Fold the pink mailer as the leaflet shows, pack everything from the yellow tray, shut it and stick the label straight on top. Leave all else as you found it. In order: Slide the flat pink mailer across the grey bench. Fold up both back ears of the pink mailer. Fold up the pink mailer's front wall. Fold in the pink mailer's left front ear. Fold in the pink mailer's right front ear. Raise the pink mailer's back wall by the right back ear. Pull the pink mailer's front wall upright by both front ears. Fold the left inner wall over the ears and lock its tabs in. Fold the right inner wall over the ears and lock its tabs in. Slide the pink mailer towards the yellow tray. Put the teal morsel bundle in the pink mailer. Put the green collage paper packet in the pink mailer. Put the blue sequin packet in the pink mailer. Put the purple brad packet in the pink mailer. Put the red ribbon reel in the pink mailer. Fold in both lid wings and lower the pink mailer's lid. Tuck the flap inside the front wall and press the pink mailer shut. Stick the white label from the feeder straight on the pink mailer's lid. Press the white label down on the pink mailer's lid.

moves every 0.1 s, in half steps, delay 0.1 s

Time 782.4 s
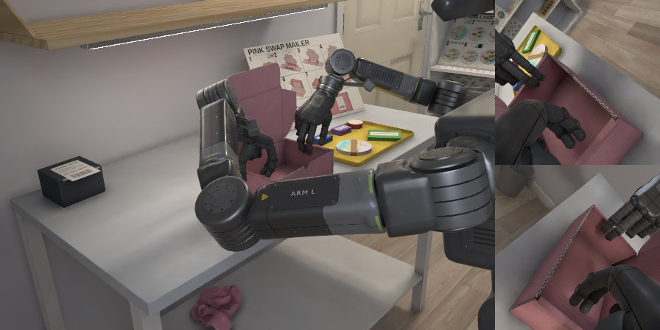C523 R539613555492599514434505425050t515514624i524579625m507579625r490540568l479539560e628590560 L499613513488599508420495441050t515485624i524421625m507421625r490460569l478461560e490593427

R502434498 L500434500r500500498
R502458500 L502458500r500500498
L502482498
hold
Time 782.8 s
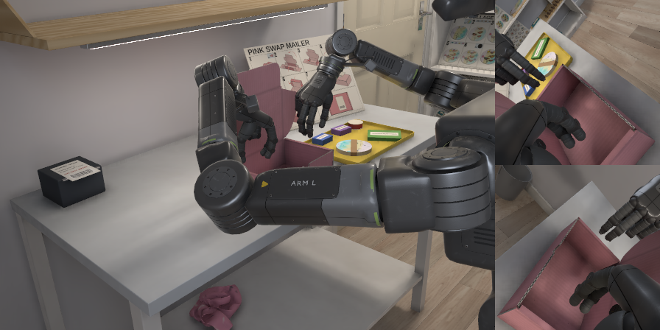C523 R539604556492599513434505425050t515514624i524579625m507579625r490540566l479539560e626586560 L499604513488599508420495441050t515486624i524421625m507421625r490460567l478461560e490588429

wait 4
R500496496 L502496498
hold
hold
R502496498
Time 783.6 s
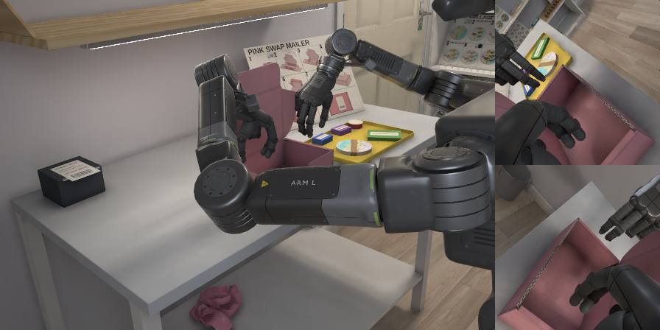C523 R539604555492599513434505425050t515514624i524579625m507579625r490540566l479539560e626586560 L499604513488599508420495441050t515486624i524421625m507421625r490460567l478461560e490588429

hold
hold
Rt500498501i500504500m499501500
Rt500485501i500518498m499510499r499501505l500500502
Rt498469496i499535491m499527495r498511531l500501518
